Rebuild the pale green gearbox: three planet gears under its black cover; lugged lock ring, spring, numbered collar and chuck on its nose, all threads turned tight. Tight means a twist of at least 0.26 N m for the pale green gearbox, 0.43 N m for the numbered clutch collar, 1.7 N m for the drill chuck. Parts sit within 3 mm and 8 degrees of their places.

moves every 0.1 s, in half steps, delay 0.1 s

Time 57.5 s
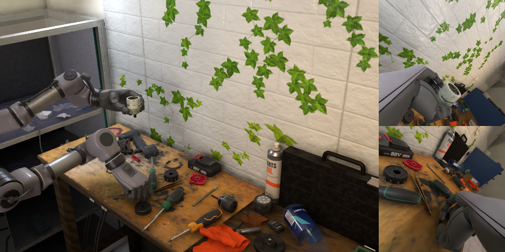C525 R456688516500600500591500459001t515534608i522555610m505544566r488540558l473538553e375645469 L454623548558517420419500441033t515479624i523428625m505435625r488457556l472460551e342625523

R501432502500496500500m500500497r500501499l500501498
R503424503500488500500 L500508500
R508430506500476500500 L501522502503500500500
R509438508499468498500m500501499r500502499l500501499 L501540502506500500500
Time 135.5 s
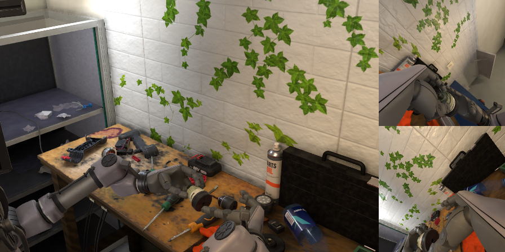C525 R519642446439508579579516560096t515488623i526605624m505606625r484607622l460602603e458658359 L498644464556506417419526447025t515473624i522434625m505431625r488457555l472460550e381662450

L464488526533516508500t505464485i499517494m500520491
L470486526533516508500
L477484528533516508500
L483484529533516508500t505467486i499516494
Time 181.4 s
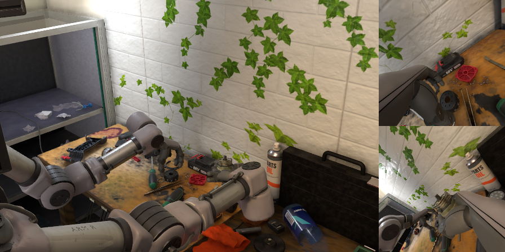C525 R511652496416515552554515583003t528565599i526605625m505560623r489554622l460602603e482620395 L480680548500600499437500423063t515492625i524414625m505414625r489460566l473463559e408647475

L500528500
L500514500
hold
hold
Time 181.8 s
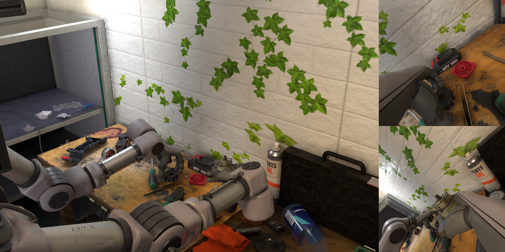C525 R511651496416515552554515583003t528565599i526605625m505560623r489554622l460602603e482620395 L480685548500600500437500423063t515492625i524414625m505414625r489460566l473463559e408648473

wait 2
Lt500497500i500503500m500503500
Lt500495500i500505500m500505500
Lm500505500
Lt500496500i500505500m500505500
Lt500496500i500505500m500505500
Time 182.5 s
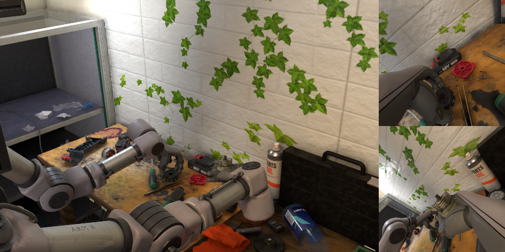C525 R511651496416515552554515583003t528565599i526605625m505560623r489554622l460602603e482620395 L480685548500600500437500423054t515488625i524419625m505419625r489460566l473463559e407648473

Lt500496500i500505500m500505500
Lt500496500i500505500m500505500
Lt500499500i500501500m500501500
Lt501486498i500506499m500505499r500500498l500499499
Lt502472494i499512498m500511497r500500497l500500498
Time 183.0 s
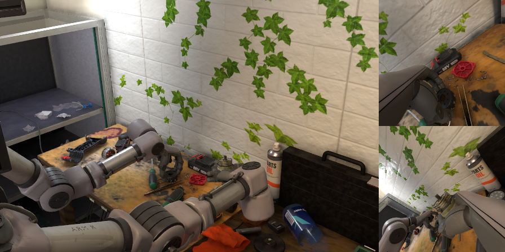C525 R511651496416515552554515583003t528565599i526605625m505560623r489554622l460602603e482620395 L480685548500600500437500423048t515486625i523424626m505423625r489460566l473463559e408648473

Lt503464489i499517496m500516494r500500497l500500497
Lt503466490m500517494r500500497
Lt503465489i498520495m500519494r500500497l500500498
Lr500500497l500500498
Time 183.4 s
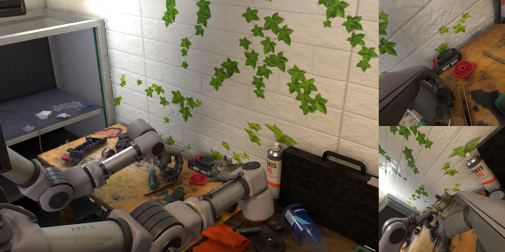C525 R511651496416515552554515583003t528565599i526605625m505560623r489554622l460602603e482620395 L480685548500600500437500423044t515483624i523424625m505424625r489460562l473463556e408648473

Lr500500497l500500498
hold
Lt504464489r500499497l500499498
L501492502
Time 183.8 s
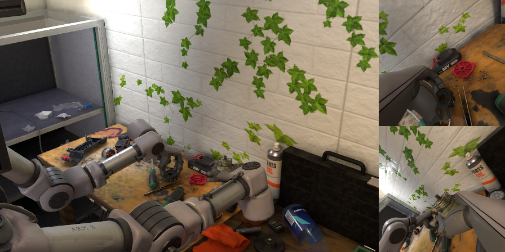C525 R511651496416515552554515583003t528565599i526605625m505560623r489554622l460602603e482620395 L480685548500600500437500423044t514483624i523424625m505424625r489460559l473463554e407648473

L501476502
L502452499t505464489r500499499l500499498
L503430495500496500500
L514418483498490501500
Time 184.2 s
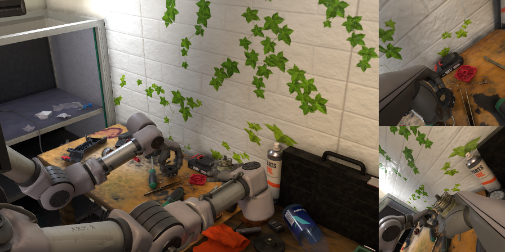C525 R511651496416515552554515583003t528565599i526605625m505560623r489554622l460602603e482620395 L481678548500600500437500422044t514483624i523424625m505424625r488458556l473461552e408647474

L530416461497482503500
L542420445494476505500
L547422438494472505500
L548420437494470505500
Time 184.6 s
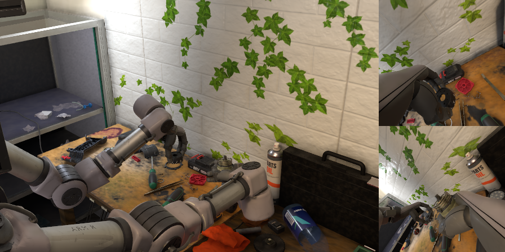C525 R511652496416515552554515583003t528565599i526605625m505560623r489554622l460602603e482620395 L487660539498600497449497414044t515483624i523424625m505424625r488458556l472461551e417644471

L545424436494472505500
L545422436491472505500
L547422435491472505500
L547426438494472505500
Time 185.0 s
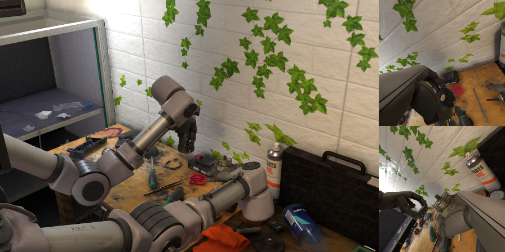C525 R511652496416515552554515583003t528565599i526605625m505560623r489554622l460602603e482620395 L497644525497600491469491405044t515483624i523424625m505424625r488458556l472461551e435636462

L550426435494470505500
L554438431494470505500
L563456426494470505500
L567480425493472504500
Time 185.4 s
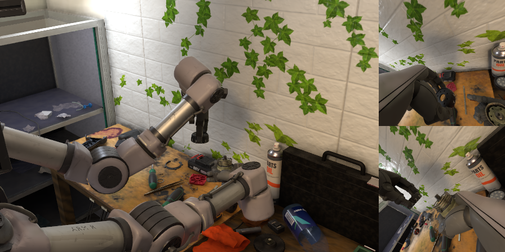C525 R511651496416515552554515583003t528565599i526605625m505560623r489554622l460602603e482620395 L508629511496599486491486401044t515483624i523424625m505424625r488458556l472461551e450622454

L572496424493474504500
L558506436495472504500
L538512459497468505500
L518514481498468504500
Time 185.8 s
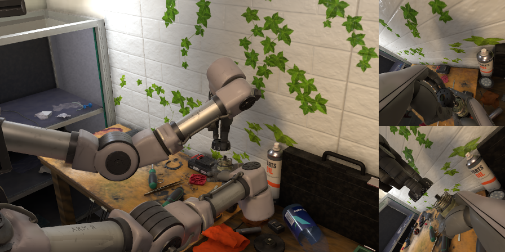C525 R511651496416515552554515583003t528565599i526605625m505559623r489554622l460602603e482620395 L521629496496598482513482402044t515483624i523424625m505424625r488458556l472461551e459609447

L506512495501470504500
L500510497501476504500
L499508498500484503500
L500504500498490501500
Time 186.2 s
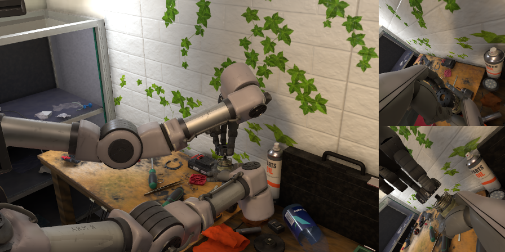C525 R511651496416515552554515583003t528565599i526605625m505559623r489554622l460602603e482620395 L522631494496598481533483407044t515483624i523424625m505424625r488458556l472461551e461602447

L501502502500496500500
L501500502
hold
L500498500500500500500
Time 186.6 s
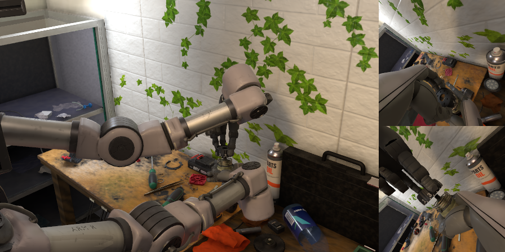C525 R511651496416515552554515583003t528565599i526605625m505559623r489554622l460602603e482620395 L523632494496598481536483408044t515483624i523424625m505424625r488458556l472461551e462600447

L500504500
L500514497500502500500
L500520494500504500500
L500518497500504500500
L500514497500504500500
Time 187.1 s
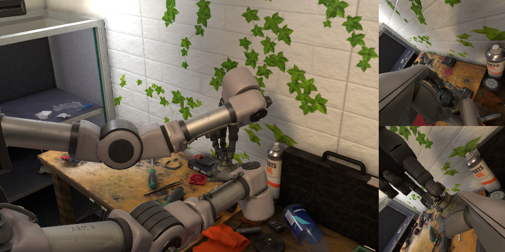C525 R511651496416515552554515583003t528565599i526605625m505559623r489554622l460602603e482620395 L523634494496598481535483408044t515483624i523424625m505424625r488458556l472461551e461602447

L500510500
Rm500491497 L500510497
Ri500501499m500490495 L500510497
Rm500489494 L500510497
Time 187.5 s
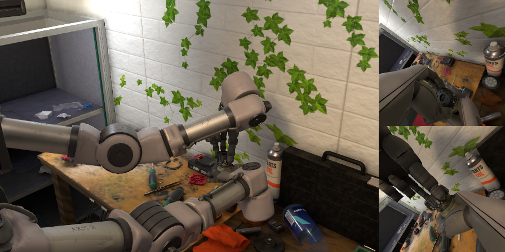C525 R511652496416515552554516583002t528565600i526605625m505559623r489554622l460602603e482620395 L522636493496598481533484407044t515483624i523425625m505424625r488458556l472461551e461604446

Rm500491496 L500512497
Rm500493498 L500512497
Rm500494499
hold
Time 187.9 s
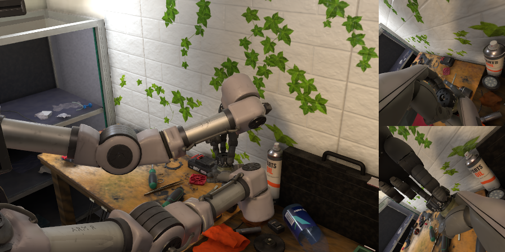C525 R511652496416515552554516583001t528565599i526606624m505556620r489554622l460602603e482621395 L522637493496598482533484407044t515483624i523425625m505424625r488458556l472461551e460605446

hold
L500504497
L500500500
L500500500
L500500500
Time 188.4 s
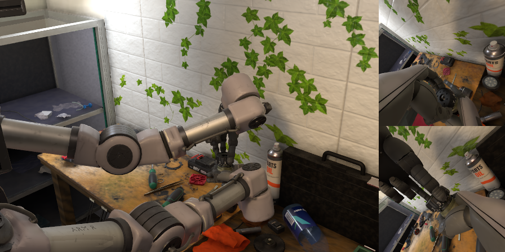C525 R511652496416514552554516583002t528565600i526606624m505557621r489554622l460602603e482620395 L522637493496598482533484407044t515483624i523425625m505424625r488458556l472461551e461604446

L502500499
hold
L502506499
hold
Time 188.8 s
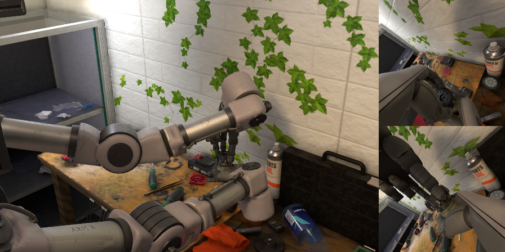C525 R511651496416515552554516583002t528565599i526606624m505557621r489554622l460602603e482620395 L523636493496598481533484407044t515483624i523425625m505424625r488458556l472461551e461604446

L500506497499508498500
L500504497497516497500
L499506498497518497500
L499504498499516496500
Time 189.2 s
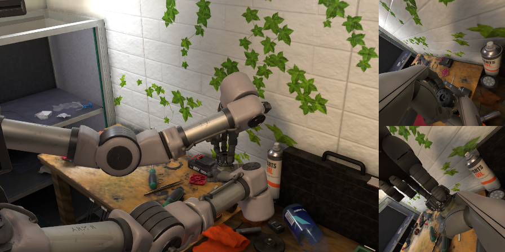C525 R511652496416515552554516583002t528565599i526606624m505557621r489554622l460602603e482620395 L523636493496598481527483405044t515483624i523425625m505424625r488458556l472461551e460606446

L499504496499504498500
L499504496500490503500
L502504499500482506500
L502504499498484504500
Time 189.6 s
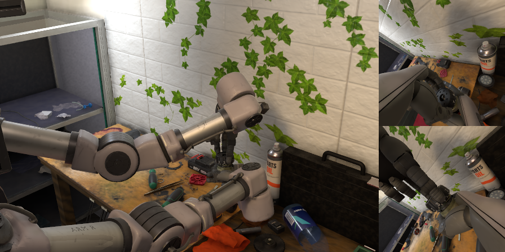C525 R511652496416515552554516583002t528565600i526606624m505557621r489554622l460602603e482621395 L522637493496598481525483405044t515483624i523425625m505424625r488458556l472461551e460608445

L502502499500496500500
L503498500500510497500
L502500499499518496500
L501500502499516498500
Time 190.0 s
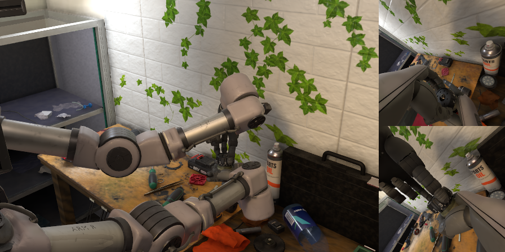C525 R511651496416515552554515583002t528565599i526606624m505557621r489554622l460602603e482620395 L523637493496598481528483405044t515483624i523425625m505424625r488458556l472461551e460606445

L501500502500502500500
L503500503501490502500
L501500504500484503500
L500500503500484503500
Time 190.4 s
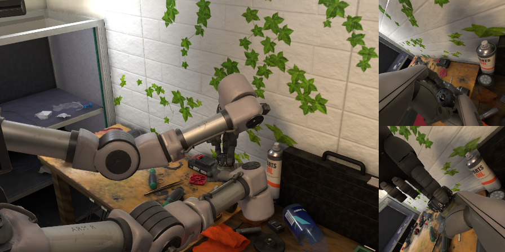C525 R511651496416515552554515583002t528565599i526606624m505557621r489554622l460602603e482620395 L523637493496598481525482405044t515483624i523425625m505424625r488458556l472461551e460607445

L498500501500496500500
L498500501500510497500
L497502500500516497500
L497500500500516497500
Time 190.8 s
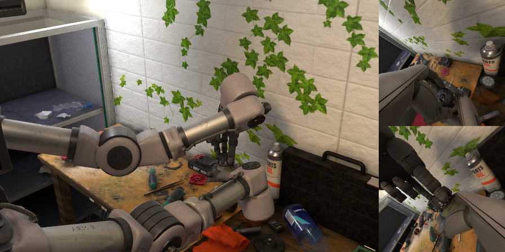C525 R511651496416515552554515583002t528565600i526606624m505557621r489554622l460602603e482620395 L523637493496598481528482406044t515483624i523425625m505424625r488458556l472461551e460606446

L498500501500504500500
L498498501500490503500
L500498500501482504500
L499500498500482503500
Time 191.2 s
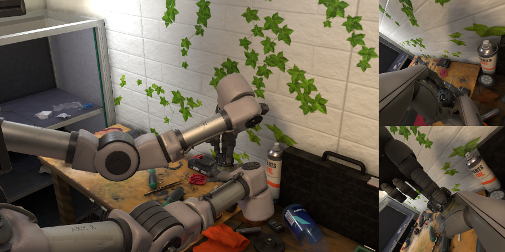C525 R511652496416515552554515583002t528565599i526606624m505557621r489554622l460602603e482620395 L522637493496598481525482405044t515483624i523425625m505424625r488458556l472461551e460607445

L500502497
L502504499
L502504499
L502504499
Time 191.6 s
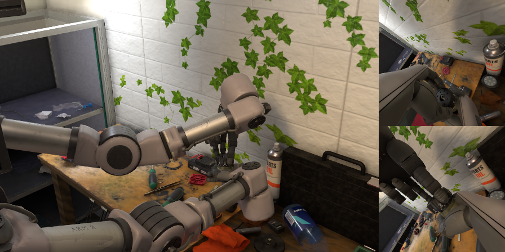C525 R511651496416515552554515583002t528565599i526606624m505557621r489554622l460602603e482620395 L522638493496598480533483407044t515483624i523425625m505424625r488458556l472461551e460605446

L502502499
L502502499
hold
Ri500501499
L500500500500502500500
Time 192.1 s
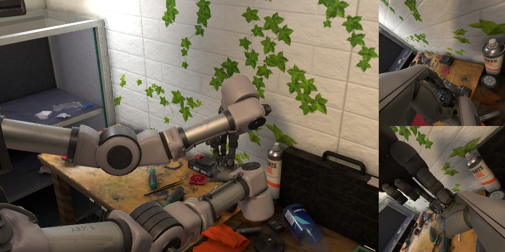C525 R511652496416515552554515583002t528565599i526606624m505557621r489554622l460602603e482621395 L523638493496598480533483407044t515483624i523425625m505424625r488458556l472461551e460605446

L500500500500514497500
L500502500500532494500
L500502497498564489500
L500502497495592483500
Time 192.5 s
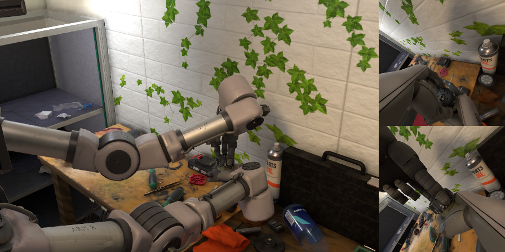C525 R511652496416515552554515583002t528565599i526607623m505557621r489554622l460602603e482621395 L523638493496598481522482404044t516483624i523425625m505424625r488458556l472461551e459609445

L497502497496602480500
L497502500497604479500
L499500498497606479500
L499500498496604480500
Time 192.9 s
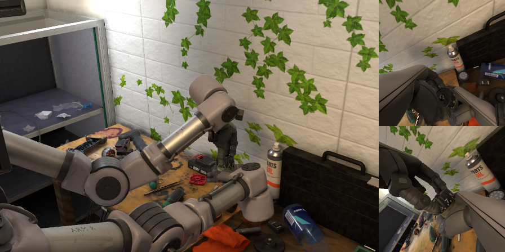C525 R511652496416515552554515583003t528565599i526607623m505557621r489554622l460602603e482621395 L523639492496598481450481415044t516483624i523424625m505424625r488458556l472461551e452624443

L499500498494606478500
L497500500493606480500
L496500498493604480500
L496500498493604480500
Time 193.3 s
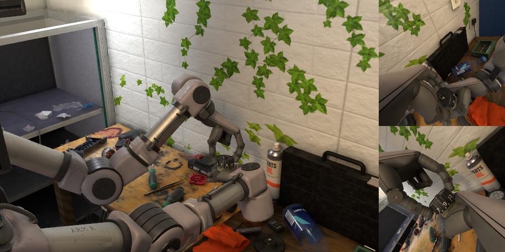C525 R511652496416515552554515583003t528564599i526607623m505557621r489554622l460602603e482621395 L522639492496598482403491476044t515483624i523424625m505424625r488458556l472461551e446628454

L497500500493604480500
L497500500494602481500
Ri500501499 L496500501494588484500
L497500503494566487500
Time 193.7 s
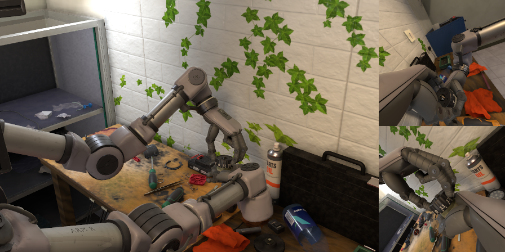C525 R511652496416515552554515583003t528564599i526607623m505557621r489554622l460602603e482621395 L522639492496598482414506551044t515483624i523425625m505424625r488458556l472461551e445620470

L497500500496540493500
hold
hold
L497500500498500501500
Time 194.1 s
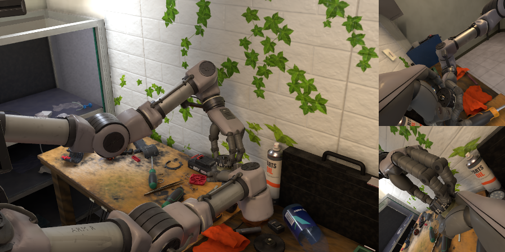C525 R511652496416515552554515583003t528564600i526608622m505557621r489554622l460602603e482621395 L522639492497598481435512575044t515483624i523425625m505424625r488458556l472461551e448610474

L497500500
Lt503472493i499514498m500514496r500499500l500499500
L500498500t501490499i500505500m500505499
L501496502t500501500i500499500m500500501r500501500l500501500
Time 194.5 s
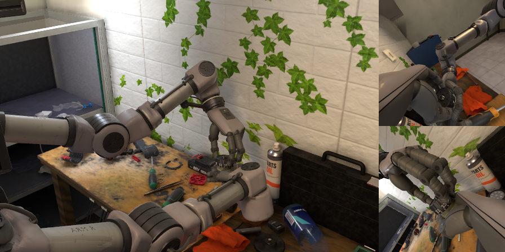C525 R511652496416515552554515583003t528564599i526608622m505557621r489554622l460602603e482621395 L522639492497598481435513575044t514483624i523425625m505424625r488458556l472461551e448610474

L501496502m500499500r500501500l500501500
L500498503500496503500
L498498501500488503500t501500500i500499500m500499500
L500498500500476506500t500502500i500497500m500497500
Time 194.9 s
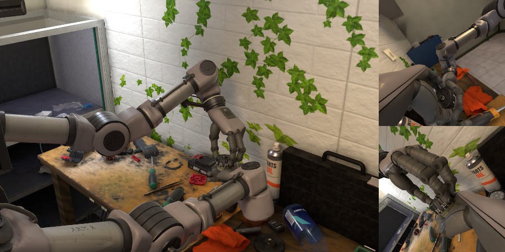C525 R511651496416515552554515583003t528565599i526608622m505557621r489554622l460602603e482621395 L522638493496598481435512575048t514486624i523423625m505422625r488458556l473461551e448609474

L500500500503444513500t501507500i501493500m500493500r500501503l500501502
L502500499505412517500t500505500m500493499r500501505l500501505
L500502497504394520500t500502500i500497500m500497500r500500506l500500506
L500500497504394520500t500499500i500501500m500501500r500501506l500501505
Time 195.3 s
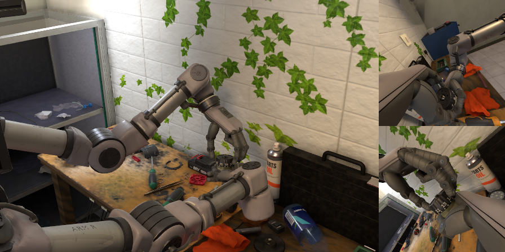C525 R511651496416515552554515583003t528565599i526608622m505557621r489554622l460602603e482620395 L522638493496598481410504543060t515491624i524417625m505416625r488459559l473462553e444621469

L504500499504396520500i500501500r500501505l500500504
L506500500504394520500
L503500500506394522500l500500501
L502498499507394523500
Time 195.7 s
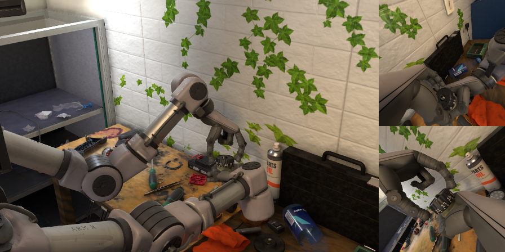C525 R511651496416515552554515583003t528565599i526608622m505557621r489554622l460602603e482620395 L522638493497598480407490466058t515490624i524417625m505417625r489460565l473462559e446628453

L503500500507394523500
L504500502506394522500
L503500500504396523500
L501498502506398522500
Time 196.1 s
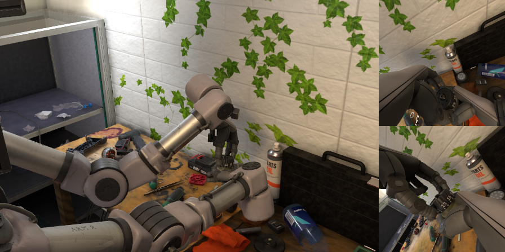C525 R511651496416515552554515583003t528565599i526608622m505557621r489554622l460602603e482620395 L522638493497598480462480410058t515490624i524417625m505417625r489460566l473462559e453622442

L501498502506412519500
L501498502505432514500
L498498501502460509500
hold
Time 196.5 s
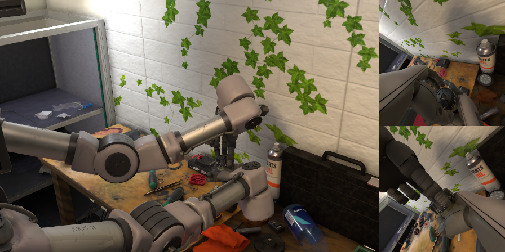C525 R511651496416515552554515583003t528565599i526608622m505557621r489554622l460602603e482620395 L523638493496598481528483406058t515490624i524417625m505417625r489460566l473462559e460607445

hold
hold
hold
hold
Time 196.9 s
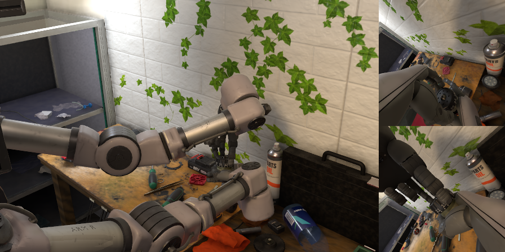C525 R511652496416515552554515583003t528565599i526608622m505557621r489554622l460602603e482620395 L522638493496598481533483407058t515490624i524417625m505417625r489460566l473462559e460605446

L503500500
hold
L503500500
hold
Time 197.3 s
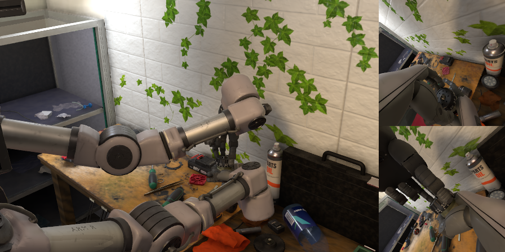C525 R511651496416515552554515583003t528565599i526608622m505557621r489554622l460602603e482620395 L523638493496598481533483407058t515490624i524417625m505417625r489460566l473462559e460605446

hold
hold
Lt500497500i500504500m500504500
Lt500495500i500505500m500505500
L500500500500502500500i500505500m500505500
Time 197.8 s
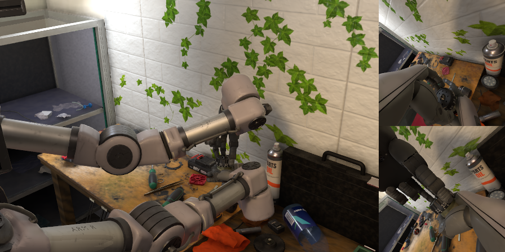C525 R511651496416515552554515583003t528565599i526608622m505557621r489554622l460602603e482620395 L523638493496598481533483407055t515488624i524419625m505419625r489460566l473462559e460605446

L500500500500506500500t500496500i500505500m500505500
L500500500499514498500t500496500i500505500m500505500
L500500500498528494500t500499500i500501500m500501500
L500500497498560489500t501483497i499507499m500507498r500500499l500500499
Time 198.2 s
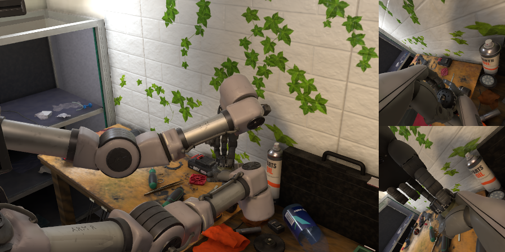C525 R511651496416515552554515583003t528565599i526608622m505557621r489554622l460602603e482620395 L523638493496598481525482405048t515485625i523423626m505423626r489460566l473462559e460606446

L500500497495590483500t502467491i499515497m500515495r500500497l500500497
L499500498496602480500t503458485i498522494m500521492
L497500500496604480500r500500497l500500498
L498498501497606479500t504458485i498524494m500523492r500500497l500500498
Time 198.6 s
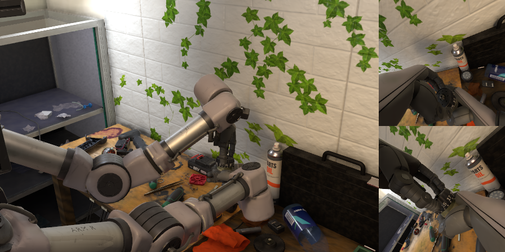C525 R511652496416515552554515583003t528565599i526608622m505557621r489554622l460602603e482621395 L523638492496598480460480411044t515482624i523424625m505423625r489460563l473462557e454620442

L498498501496604480500l500500498
L500500500496606480500r500500497l500500498
L500500500494604478500
L498500501494606478500r500499497l500499498
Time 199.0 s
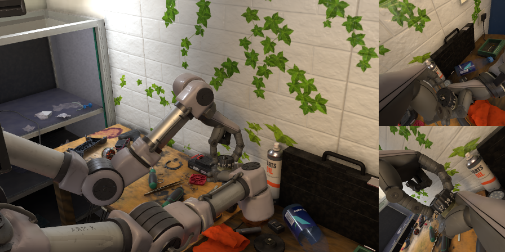C525 R511652496416515552554515583003t528565599i526608622m505557621r489554622l460602603e482621395 L523638492496598481407489466044t515482624i523424625m505424625r489460559l473462554e447628450

L498498501493608480500
L498500501494606481500
L500500503494604481500t505457484r500499499l500499498
L498500501493588483500
